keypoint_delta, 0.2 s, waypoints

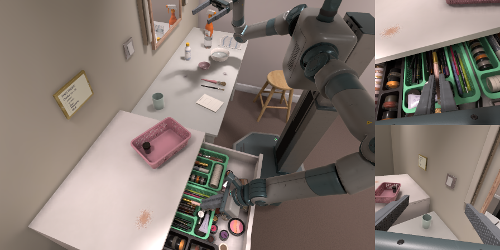R 77 483 1214, -80 28 -53, -55 0 83, 128. L 69 857 340, -65 74 14, 35 13 93, 10. Camera 949, 0 75 66, 100 0 0

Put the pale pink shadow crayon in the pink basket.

R501500500499500500499500500 L510457501498500494502502502
